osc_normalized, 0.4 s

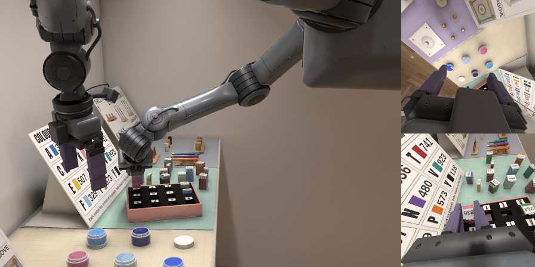R 614 -294 110, 38 -70 -60, -88 -47 0, 27. L 483 166 265, 5 -19 -98, 88 -46 14, 94. Base. Camera 18 846 533, 31 -92 -24, -95 -32 -1

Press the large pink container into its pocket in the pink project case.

[-0.001, 0.001, -0.178, 0.000, 0.000, 0.000, 0.62, 0.000, 0.000, 0.000, 0.000, 0.000, 0.000, -1.00, 0.000, 0.000, 0.000]
